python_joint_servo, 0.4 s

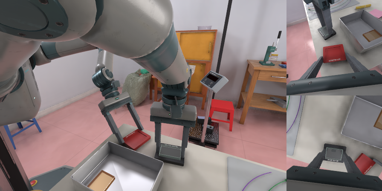R joints -42 122 23 111 105 -61 -10, 518 -457 27, 0 0 -100, -71 71 0, 69. L joints 104 -9 -112 108 -123 40 -113, 445 -300 19, 19 -58 -79, -95 -31 -1, 96. Torso joints 553. Camera 264 -743 385, 44 81 -39, 88 -48 -2
right.servo_j([-0.729, 2.129, 0.395, 1.937, 1.838, -1.059, -0.179])
right.gripper.move(0.069)
left.servo_j([1.809, -0.156, -1.957, 1.889, -2.153, 0.696, -1.981])
left.gripper.move(0.096)
torso.move(0.553)

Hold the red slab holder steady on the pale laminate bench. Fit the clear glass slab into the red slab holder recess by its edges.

right.servo_j([-0.713, 2.128, 0.396, 1.935, 1.849, -1.075, -0.185])
right.gripper.move(0.059)
left.servo_j([1.808, -0.158, -1.959, 1.885, -2.151, 0.693, -1.984])
left.gripper.move(0.086)
